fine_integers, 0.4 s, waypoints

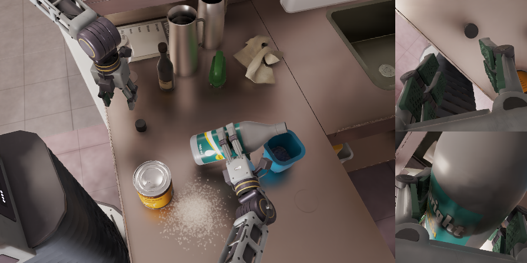R 671 -125 139, 32 94 -8, 39 -21 -90, 76. L 447 127 178, 1 0 -100, 76 -64 0, 60. Camera 364 -458 930, 25 43 -86, 87 -50 0
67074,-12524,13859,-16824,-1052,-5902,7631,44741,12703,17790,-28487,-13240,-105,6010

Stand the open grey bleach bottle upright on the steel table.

66379,-12201,14443,-17312,-3466,-8172,6666,44745,12703,17777,-28486,-13239,-102,6009
